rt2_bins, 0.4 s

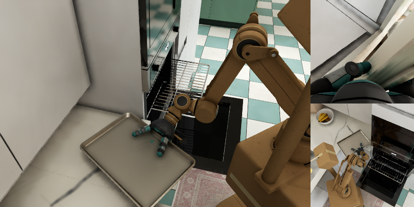R 324 489 28, -26 83 -50, -15 48 87, 94, tips 0 10 103, 70 41 119, -70 41 119. Camera -274 791 874, 65 -35 -68, -47 -88 0

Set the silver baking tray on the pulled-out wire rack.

0 109 95 153 122 125 136 62 128 128 128 128 128 128 128 128 128
